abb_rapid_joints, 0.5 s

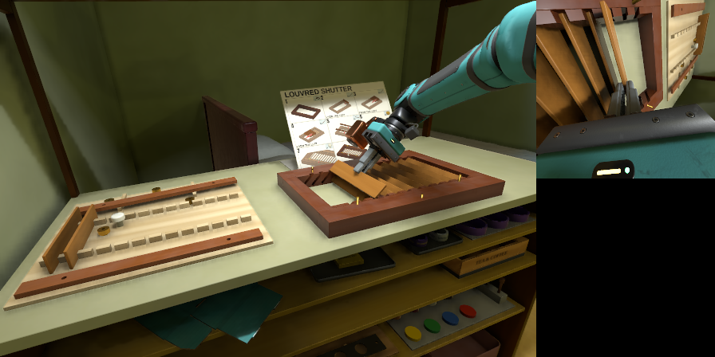R joints 8 6 102 40 92 -30, 662 59 70, -18 68 -71, -18 68 71, 5. Base. Camera -43 322 346, 93 -2 -37, -4 -100 -7
MoveAbsJ [8.3,6.4,102.4,40.5,91.8,-29.6], vmax, fine, tool0;
g_MoveTo 4.9;
Set_base [0.0,0.0,0.0];

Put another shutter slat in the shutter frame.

MoveAbsJ [6.2,6.2,105.5,41.2,88.3,-30.0], vmax, fine, tool0;
g_MoveTo 0.0;
